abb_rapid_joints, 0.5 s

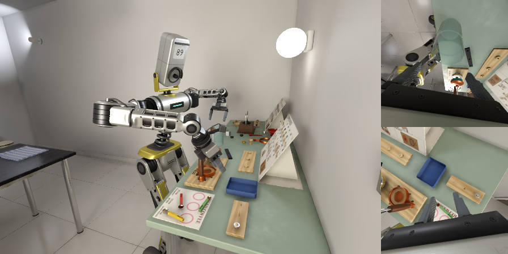R joints 108 60 -114 101 -69 53 -26, 498 -220 980, 25 43 -87, 85 -52 -1, 42. L joints 87 135 -84 127 -56 95 -95, 140 402 1004, 1 -50 -87, 100 0 0, 109. Torso joints 409. Base. Camera 819 -798 1314, -59 76 -26, 80 60 -5
T_ROB_R: MoveAbsJ [108.1,59.9,-113.9,100.6,-69.4,52.9,-25.7], vmax, fine, tool0;
T_ROB_R: g_MoveTo 41.5;
T_ROB_L: MoveAbsJ [87.2,134.5,-84.2,127.0,-56.5,95.0,-95.4], vmax, fine, tool0;
T_ROB_L: g_MoveTo 108.6;
Set_torso [409.3];
Set_base [0.0,0.0,0.0];

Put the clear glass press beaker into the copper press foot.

T_ROB_R: MoveAbsJ [100.2,51.1,-121.0,85.0,-86.2,38.0,10.3], vmax, fine, tool0;
T_ROB_L: MoveAbsJ [87.0,134.6,-85.5,126.9,-57.4,94.1,-96.1], vmax, fine, tool0;
Set_base [0.0,0.1,0.0];
